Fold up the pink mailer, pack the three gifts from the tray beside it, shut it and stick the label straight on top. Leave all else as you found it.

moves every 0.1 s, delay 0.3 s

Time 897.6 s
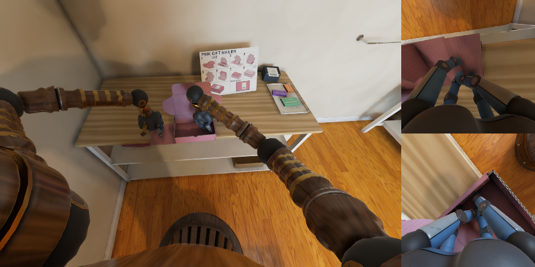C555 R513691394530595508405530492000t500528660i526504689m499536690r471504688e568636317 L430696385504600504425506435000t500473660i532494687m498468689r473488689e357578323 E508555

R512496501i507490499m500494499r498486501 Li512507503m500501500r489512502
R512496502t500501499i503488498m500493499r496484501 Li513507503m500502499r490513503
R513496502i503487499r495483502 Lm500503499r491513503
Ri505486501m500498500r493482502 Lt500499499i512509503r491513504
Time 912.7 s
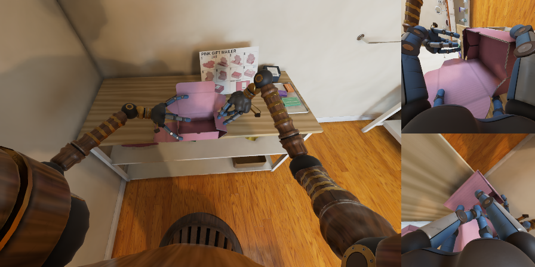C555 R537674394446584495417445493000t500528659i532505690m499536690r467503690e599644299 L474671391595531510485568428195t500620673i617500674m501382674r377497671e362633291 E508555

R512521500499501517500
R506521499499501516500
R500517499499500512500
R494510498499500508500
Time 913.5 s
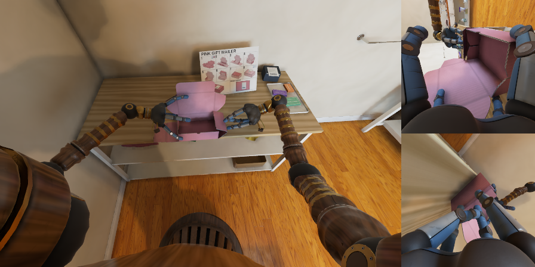C555 R543687394415552492449414496000t500528659i532505690m499536690r467504690e597648295 L474671391595531510485568428195t500620673i617500674m501382674r377497671e362633291 E508555

R486493498500500497500
R487493498501500494500
R489494498501501491500t500501500e502499501
R492495498501501487500
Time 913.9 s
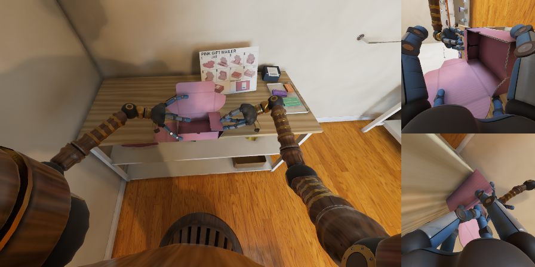C555 R536685394414551492449414496000t500528659i532505690m499536690r467503690e594650294 L474671391595531510485568428195t500620673i617500674m501382674r377497671e362633291 E508555

R495495498502500484500
R496494498502500483500t500501499i499501500
R496494499502500482500
R496495499502500482500
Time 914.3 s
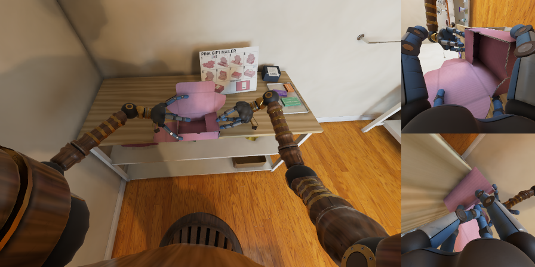C555 R532683393424565493436424495000t500528659i533505690m499536690r467503690e595649295 L474671391595531510485568428195t500620673i617500674m501382674r377497671e362633291 E508555

R496495498501500482500
R495496498501500481500
R495496498502500481500
R496497499502500481500
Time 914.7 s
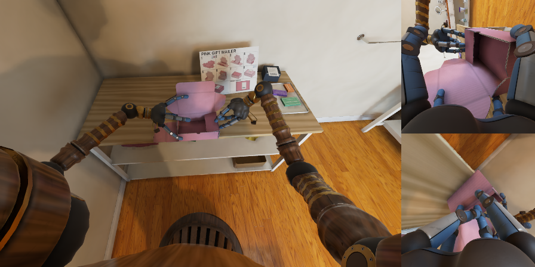C555 R531682393444583495417444493000t500528659i532505690m499536690r467503690e595646298 L474671391595531510485568428195t500620673i617500674m501382674r377497671e362633291 E508555

R496499499501501482500m500497499
R496501499501503483500m500496499
R497502499501506484500i501500500
R498502500501509484500
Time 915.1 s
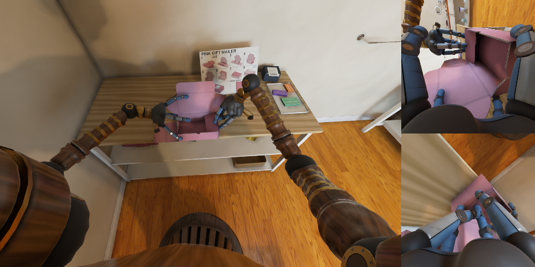C555 R530681393470595497405470492000t500528659i532505690m499536690r467503690e593641305 L474671391595531510485568428195t500620673i617500674m501382674r377497671e362633291 E508555

R500503500500511485500m499495500
R500503500500513487500e489491511
R500503498501515489500i500503500m498492499
R502502497502517490500m497488497
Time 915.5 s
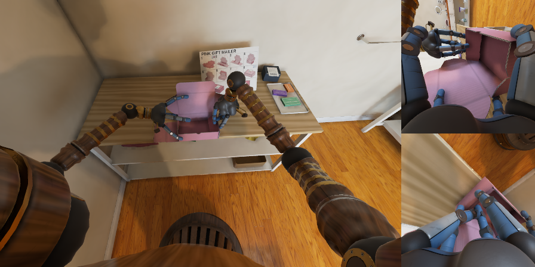C555 R529681394493600500400493502000t500528659i532503690m501537690r467503690e589638310 L475671391595531510485568428195t500621673i617500674m501382674r377497671e362633291 E508555

R502502496503517491500m496486497
R502502496503517491500i501506500e495493508
R502502497502514493500i502508500m495484496e500489510
Ri504508500m494482496
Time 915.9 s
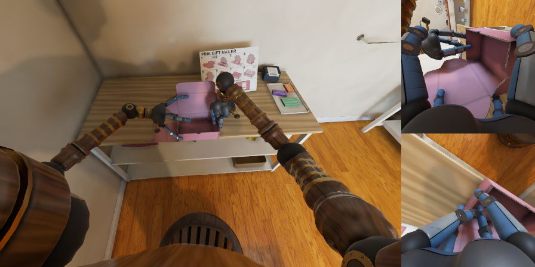C555 R529681393507600501403507521000t500528659i531502690m502540692r467503690e586637312 L475671391595531510486568428195t500621673i617500674m501382674r377497671e363634291 E508555

R503502499500503498500t500501500i505509501m492480495
Rt500503498i506510501m491479495
Ri506511501m490477494
R503504499t500501499i508512501m489476493
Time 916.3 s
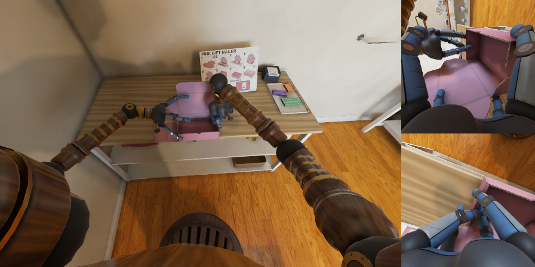C555 R530681392516599502409514538000t500528659i528498688m504541691r467503690e586634314 L475671391595531510486568428195t500620673i617500674m501382674r377497671e363634291 E508555

R503506499t500501499i508513501m488475493e501496502
R504509499i507514501m488475493e504494503
R504511500i507519501m488475493e504495503
R505513499i508520501m487473492e502499501
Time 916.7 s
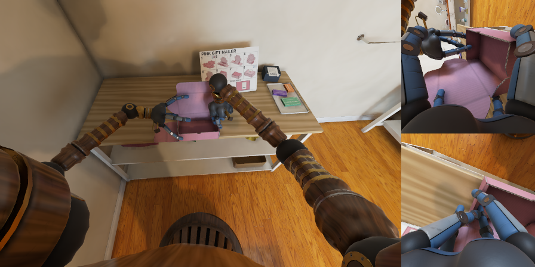C555 R529681392517599502409515538000t500530658i527497688m503540691r467503690e586634315 L475671391595531510486568428195t500620673i617500674m501382674r377496671e363634291 E508555

R505515499i509522501m487472491
R504516500i512523502m486471491
R504517500i514524502m486470490
R504516499i516525503m485470490
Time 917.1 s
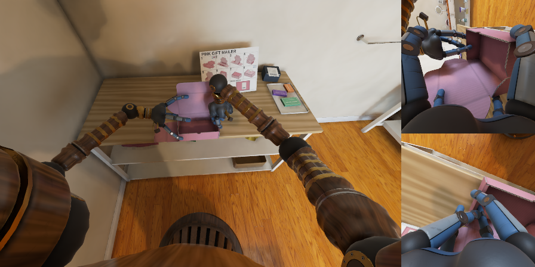C555 R529682393516599502408514537000t500530658i524497687m502540691r467503690e588632316 L475671392595530510486568428195t500620673i617500674m501382674r377497671e363634292 E508555

Ri520527503m485469490
R504514499i522528503m484468490
Ri523529503m484468489
Ri526531503m483466488
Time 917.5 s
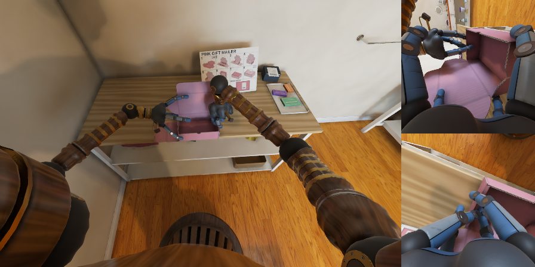C555 R529683393515599502408513536000t500530658i520497686m502540691r467503690e588633315 L475671392595530510486568428195t500620673i617500674m501382674r377497671e363634292 E508555

R504514500499500497500i528532503m482464487
R505514502498492497500i530533502
R505513503498487497500i531531502m481463487
R505513503498486498500i528532500m481463486
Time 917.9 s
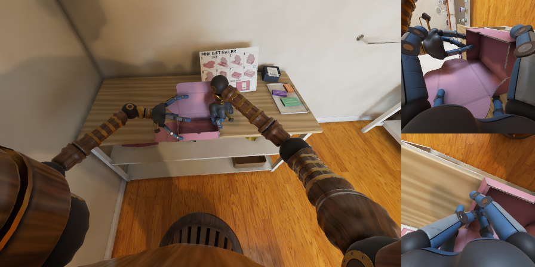C555 R530683393514599502407512535000t500530658i523497687m502540691r467503690e589632316 L475671392595530510486568428195t500620673i617500674m501382674r377497671e363634292 E508555

R506513503498486498500i527531499m481462485
R506512503498485497500i523529499m481461484
R506512503498489497500i523525498m482460484
Ri523523498m482460484
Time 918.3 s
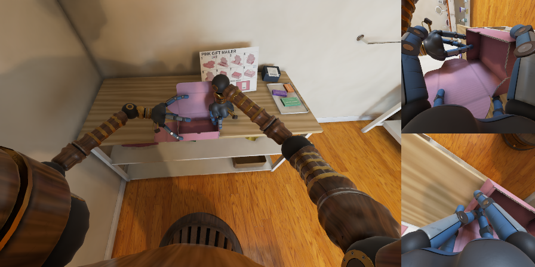C555 R530684395511599502401511512000t500530658i531507690m501538691r467503690e591630317 L475671392595530510486568428195t500620673i617500674m501382674r377497671e363634292 E508555

Rt500501499m483459484
Rm483459483
Ri521520499m483458483
R507508498501506498500m483457482
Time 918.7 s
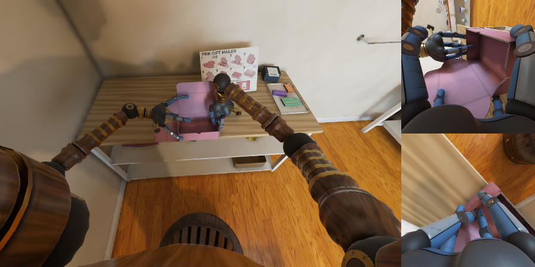C555 R530684396511599501401511496000t500531657i535513689m499538691r467503690e591628318 L475671392595530510486568428195t500620673i617500674m501382674r377497671e363634292 E508555

R508506497501511502500t500499500i520518499m484456481
R508505496501515505500i519518499m484455480
R507503496500517505500t500498500i518517500
R505502496500518504500t500498501i518516500m484454479e502507493
R504502496500519504500t500497502i518517500m483455479
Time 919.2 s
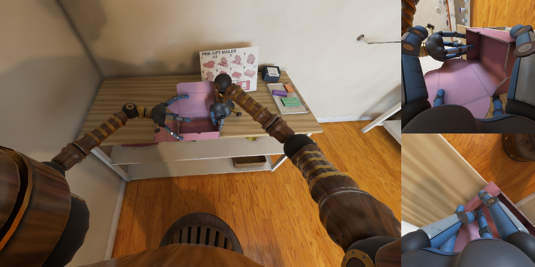C555 R531684395506600500400506503000t500531657i536511690m499538691r467503690e593631314 L475671391595530510485568428195t500619674i617500674m501382674r377496671e363634292 E508555

R504502496500520504500t500498501i517520500
R504502496500520503500t500499501
R504502497501516502500i519525501m483457480
R503502499501511501500t500497504i520526501m482457480
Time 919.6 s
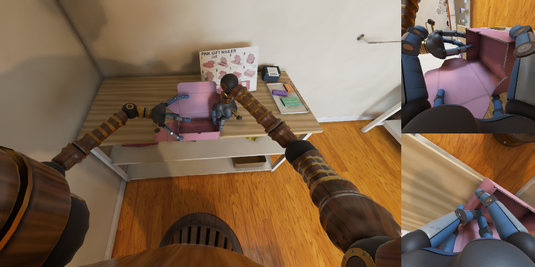C555 R531685393498600498403498524000t500530656i532501689m500536690r467503690e593635311 L475671391595530509485568428195t500619674i617500674m501382674r377496671e363634291 E508555

Rt500498502i521527501m482457481
Rt500497503i522531500m482458481
Rt500498502i523533500m481458481
R503503501t500497503i523534499
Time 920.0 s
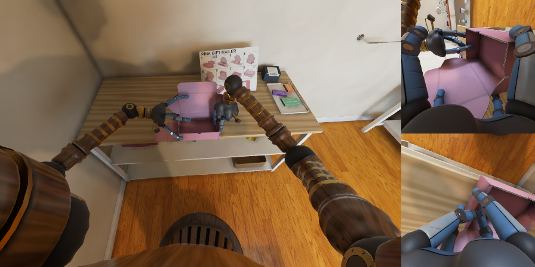C555 R531685392494600499407494537000t500530656i530497689m500537690r467503690e593637309 L475671391595530509485568429195t500618674i617500674m501382674r377496671e363634291 E508555

R503505501t500499502i524535499m481459481
R504508501t500501500i524532500m481459482
R504510501t500500499i525533500m480460482
R504513501t500501498i525534500m480456480
R504515501t500502498i526535499m480456481
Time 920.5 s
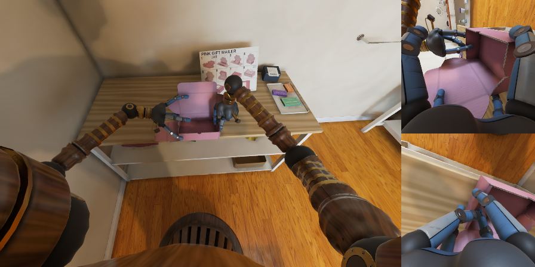C555 R531685392493600499407494537000t500531655i529498689m500538690r467503690e593637309 L475671391595530509485568429195t500618674i617500674m501382674r377496671e363634292 E508555

R504517501t500501499i526536499m480456481 Lr504504502
R505520501t500498503i527537499
R505520501t500493507i527538498m479457482
Rt500496504i527539497
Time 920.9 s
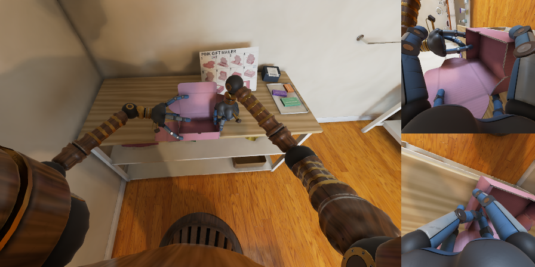C555 R532686393492600498407493536000t500532654i530499689m500539691r467503690e594637309 L475671392595530509485568429195t500618674i617500674m501382674r376496671e363634293 E508555

Rt500492508i522539497m477457482
R503517500t500491509i517540496
Rt500495506m476457482
R503514501500505495500i518540496m475457482
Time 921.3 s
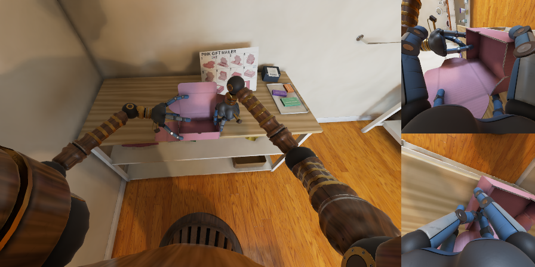C555 R532687393490600499407491536000t500532653i534499691m502540691r467503690e594638308 L475671392595530509485568429195t500618674i617500674m501382674r376496671e363634293 E508555

R502509501500501495500t500490510i517540496
R501504502500498495500t500495506i517540495m474457482
R500500502500497496500t500496504i516540495
R500498498500498497500t500493507i516540494m474457482 L501499495
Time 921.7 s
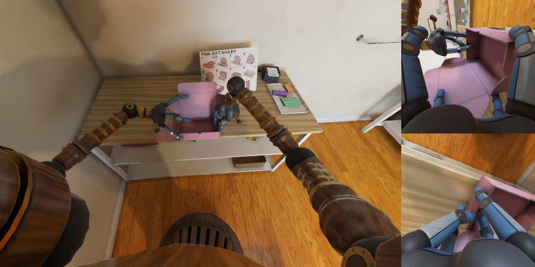C555 R532687393491600500406492534000t500532653i535499691m502540691r467503690e594638309 L475671392595530509485568429195t500618674i617500674m501382674r376496671e363634293 E508555

R501498492500499497500t500498502i515539494m474461484 L501499489
R502498487500499498500t500500501i515539494 L501499484e495499492
R502499486499500499500t500502499i523538494m478460483 L502499482e495499491
R502499489499497500500t500501499i516536494 L502499485e497500493
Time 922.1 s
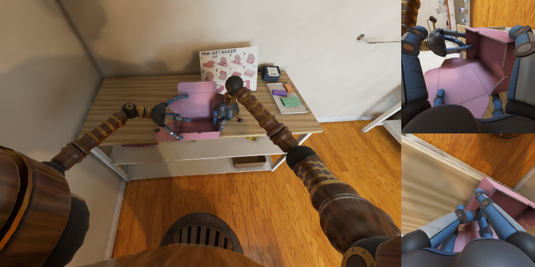C555 R531686392493600500403493524000t500531655i533502690m498539691r467503690e595637308 L475671390595531510485568428195t500618674i617500674m501382674r377496671e362634290 E508555

R501498495500491501500t500495505i525536494m481459483 Le499499499
R501495500501488502500t500497503i523534494m482459483
R501492502501489503500t500497503i513531493m483459482 L502500498
R501487501501492504500t500498502i519529493m484458482
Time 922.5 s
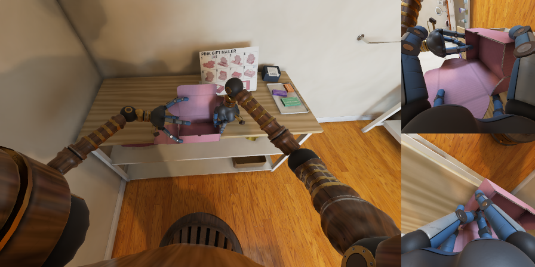C555 R531685387494600500401494513000t500531655i532507690m494539691r467503690e597638306 L475670385595531510486568428195t500618674i617500674m500382674r376497671e360634286 E508555

R501482501500496505500t500497503i512528493m485459482
R500480501500500505500i520527494m490459483 Lr502502501
R498479502501504506500t500498503i512526493m492460483e506492504 Lr500501500
R493481502501509507500t500497503i520526494m493460483e509490504 Lt500501499i501500499m500499499r499501499
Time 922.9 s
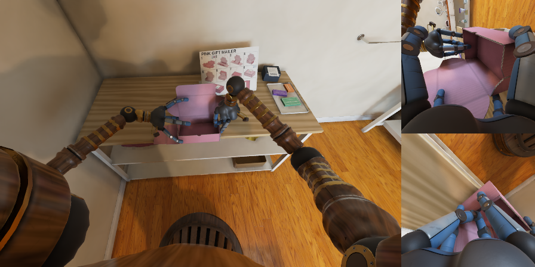C555 R531681387491600499401491494000t500531655i533513690m490537690r467503690e599636307 L475671385595531510485568428195t500618674i617500674m501382674r376496671e360634286 E508555

R489486502502513507500t500497503i512525494m494459483e506495501 Lt500502499i502500499m500498499r499502499
R484491502502517508500t500498502i518524495m495459483 L495500497t500503498i503500498m500497498r500504500
R479494503503520509500i511523495m492459482 L482500495t500504498i504500498m500496498r502504501
R476496503504522509500i517525495m493458483 L473500493498501500500t500509493i509500494m500491494r499507499
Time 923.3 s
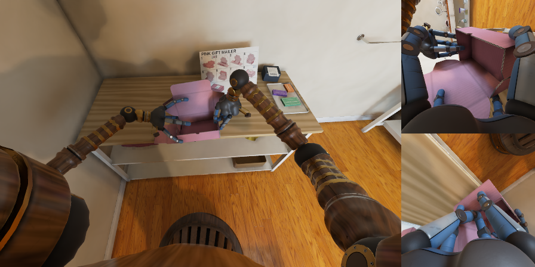C555 R528674388485599499401485497000t500530657i535511690m491537690r467503690e602632309 L474671385594531511485568429195t500618674i617500674m500382673r371492667e360633286 E508555

R476497503504523509500m493458483 L469499493499502502500t500514489i515500491m500485491r494508496e489490495
R478498503504522510500t500499501i517531495m494459483 L468498493501503506500t500514488i516500491m500485491r494509497e485481499
R479500502504521510500t500499501i510523496m495463484 L466497493503504510500i512500493r495506497e483476501
R481503500503518508500t500498502i507518496r498505501 L464496492504505512500r496506498e481471502
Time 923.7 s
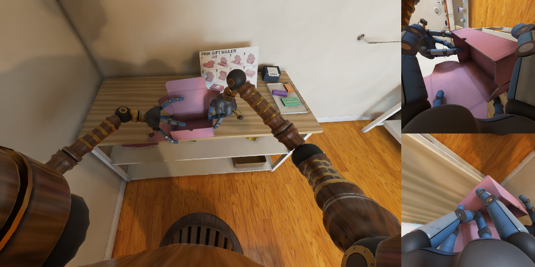C555 R519673388478598504404478519000t500530656i539502689m494537690r467503690e597636308 L465671384594533511484569429195t500625669i624500670m500375670r364493662e356631282 E508555

R485508500502515506500i504516498m497463484r497506501 L463496492504506514500t500501499r498507499
R489516500502511505500t500499500i496502501m501466485r497507501 L471496494504505512500r501501500
R494523499502506503500t500499501i492496503m503467485r496509501 L487497497r502498501
R498527498t500499500i490495502m504467486r496511501
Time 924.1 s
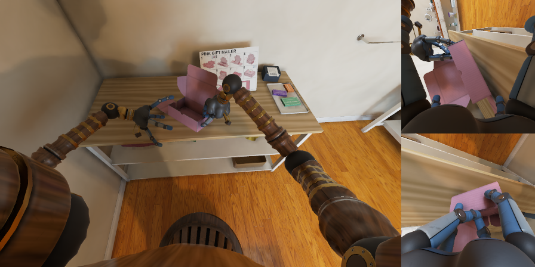C555 R511673390472595514414469540000t500529657i551527686m489531688r470495689e593641305 L451670382590544508471570435195t500637659i638500662m500363662r360501661e350623281 E508555

R500529499501501501500t500499501i490494501m506469487r495513501
R501530499t500499500i486494500m508470487r495514501
R501528498t500499501i487496499m510471488r494515501
R501529498t500498502i489496499m511471488r494515500
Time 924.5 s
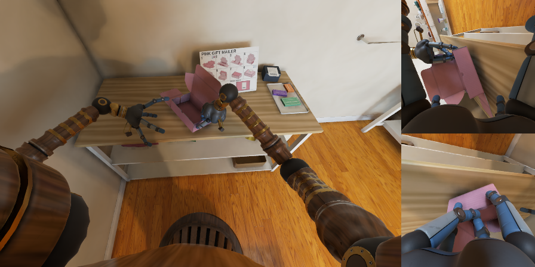C555 R507684390470594518420465549000t500527658i549523689m486528687r470494689e590649298 L444669381585553506461569439195t500637659i638500662m500363662r362501662e346616281 E508555

R500532498i492495500m513471488r494516500
R500531498t500489512i495491500m516471489r492517500
R499527498t500488514i497491500m519473491r491518501
Rt500481521i498493500m521474492r490518501
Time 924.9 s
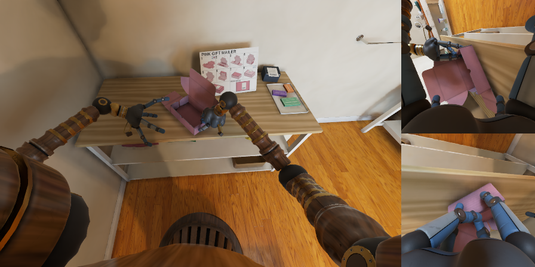C555 R507691392468592521421461548000t500535648i536516689m484532687r472498689e589652296 L444669382585553506461569439195t500637659i638500662m500363662r362500662e346617283 E508555

Rt500485519m523473492r489519502
Rt500483520m524476493
Rt500488517m526476492r488520501
Rt500486518m528478493r487520501
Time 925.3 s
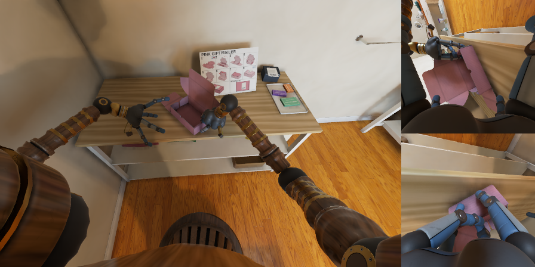C555 R507693393467592523422460548000t500539643i532506689m483533687r472500688e589653295 L444670382585553505461569439195t500637659i638500662m500363662r362500662e346617283 E508555

Rt500487517m529477493r486521501 L500500502
Rt500486514m531480495r488521501
Rt500486513m532479494r488521501
Rt500483516m520490499r487521501
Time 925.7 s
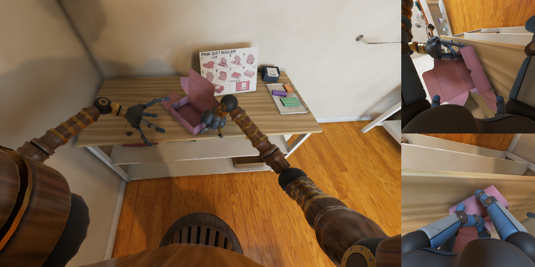C555 R508693393467592522422460548000t500541642i532505690m484536688r472501688e589653295 L444670382585553506461569439195t500637659i638500662m500363662r362500662e346617283 E508555

Rt500486517m516487497r487515501
Rt500489516m515486496r486515501 Lt500499501i499500500r501500501
Rt500484523m514484496r487513501 Lt500478516i486499510m499513510r513499510
Rt500485523m512481495r487512501 L500499499t500439530i453497525m499546525r547498525
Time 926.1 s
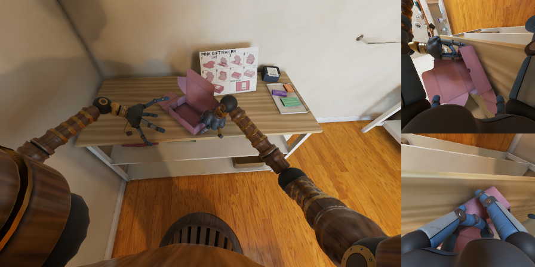C555 R507694392468592522422461549000t500540636i532505690m497542690r470507689e589653294 L443670382585553505461569438195t500637659i638500662m500363662r362500662e346617283 E508555

Rm511480495r488511501 Lt500403527i423496528m499576528r576497528
Rm510478495 Lt500382501i416496519m499585519r586497519
Rm510477494r487510501 Lt500391471i431497505m500568505r569498505
Rm509477494r487509501 Li461498499r540499499
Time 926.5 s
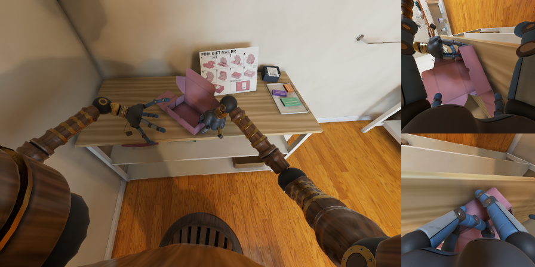C555 R507695392467592521422461549000t500540633i532505690m501544690r468511689e589653294 L443669382585553506461569438192t500598683i613499678m500387679r387499678e346616282 E508555

Rt500486524m509478494r488508501 Lt500470481m500518498
Rm508478494r488507501 Lt500491492i494500499
Rm508477494r487506501
Rt500484524r486505501 Lt500497497
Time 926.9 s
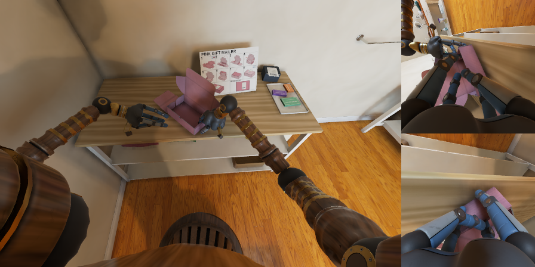C555 R507695392467592521422461549000t500540634i532505690m501544690r467511690e589653294 L443669382585553505461569438000t500475663i536495690m499464690r465497690e346616282 E508555

Rt500483525m507476495r489504501 Lt500498498m500503499
R498509497496500495500t500486521r491503501 Lt500498499
R496505499494503493500t500483524r491502501
R495501500493505491500t500483524m506475494r492501501 Lm500503499
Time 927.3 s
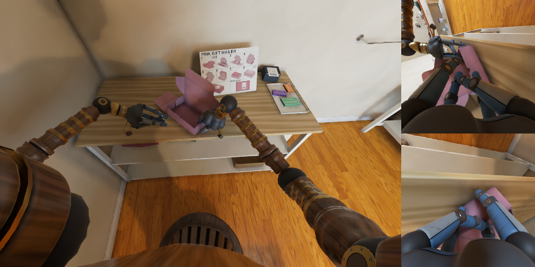C555 R507695392467592521422461549000t500542634i532505690m501545690r464510690e589653294 L443669382585553505461569438000t500474662i532495689m499464691r468497690e346616282 E508555

R496498500492505490500t500487520m505477494r494501501 Lt500496496
R497495500492505490500r497500501 Lt500496497
R497493501493506491500t500488519m503478495r508496499 Lm500502500
R498493502493506491500t500491515r514494498
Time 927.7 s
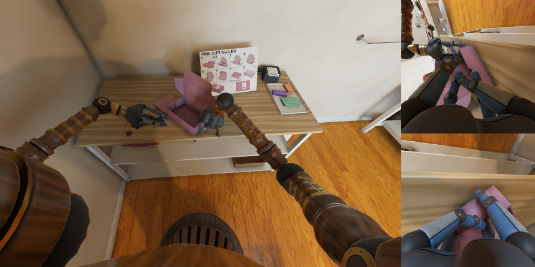C555 R506694392474595518423468555000t500540635i532505690m502544691r457510691e587650298 L443669382585553505461569438000t500474662i532495689m499465690r468497690e346616282 E508555

R499494501493505491500t500490514r513494498
R502493501494502492500t500492512m500481495 Lm500504499
R505494500495498494500t500496510m499482495r504499499 Lt500497497
R509497499497494496500t500497508m498483495
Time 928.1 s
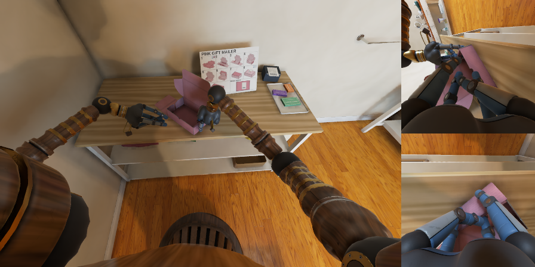C555 R506690392486598511426482564000t500537643i532505690m505540690r460507691e582643307 L443669381585553505461569438000t500473661i532495689m499464690r468497690e346616281 E508555

R513498498498490497500t500495509m497483495r501500500
R515498497498488498500t500491507m496484495
R515499497499487499500t500489509m495484495 L501499499t500498498
R515499497500486500500t500490507m495484495
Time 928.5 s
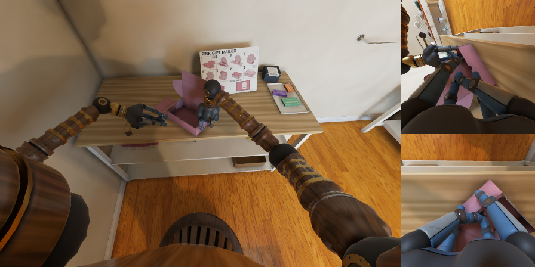C555 R508688392494600505423492564000t500535649i532505690m506536689r468504689e580639312 L444669381585553505461569438000t500473661i532495689m499465690r468497690e346616281 E508555

R515500497500486500500t500488511m494485496 Lm500502499
R515501498500486499500t500491509m493486496 Lt500499499
R515501498500486499500t500489512m492487496
R515501498499487500500t500494511i500502500m492488496
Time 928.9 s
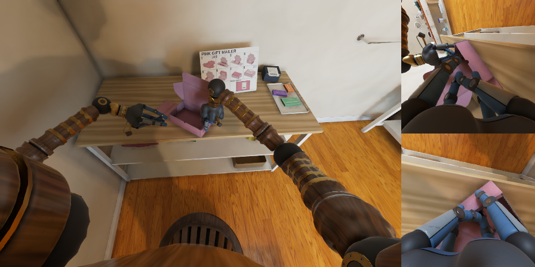C555 R514688392495600503411494545000t500530651i532504690m503531687r468502690e586637311 L444669381585553505461569438000t500473661i532495689m499465690r468497690e346616281 E508555

R516501498499487500500t500495510m492488496r501503499
R516502498500486499500t500497507i500502500 Lm500502500
R515502497500486499500t500498504i500502500m493486495
R515502497500487500500t500496505r500502500
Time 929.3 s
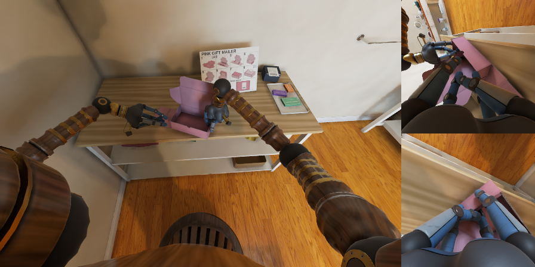C555 R519687391494600502404494528000t500529653i532504690m501530688r468502690e589637311 L444669381585553505461569438000t500473661i532495689m499466689r468497690e346616281 E508555

R515502497500487500500t500491505r501502500
R515502498500486499500t500491505i499501500m493486495
R514502498500486499500t500491506r500502500
R512502498500490499500i499500500
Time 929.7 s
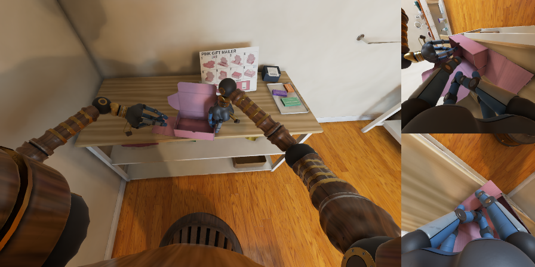C555 R526687391494600501400494505000t500532653i532506690m500532688r469504689e596635309 L444669381585553505461569438000t500474662i532495689m499465690r468497690e346616281 E508555

Rt500494511i501501500r500503500
R502502498500499500500t500491513i500502499r500503500
Rt500496508i502503500
Ri501502500m496488496
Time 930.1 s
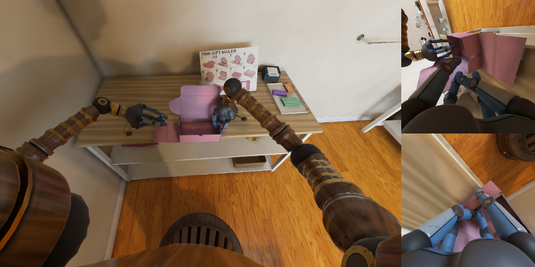C555 R531687390494600500401494488000t500528652i532504690m498530687r468503689e599634309 L443669381585553505461569438000t500474662i532495689m499465690r468497690e346616281 E508555

R501503499500500499500t500498503i500502500m497488496
Ri500502500m497487496r500502500
Rt500499502m497488496 L503499499501500502500
Rt500495500m498487496 L515498501502499507500
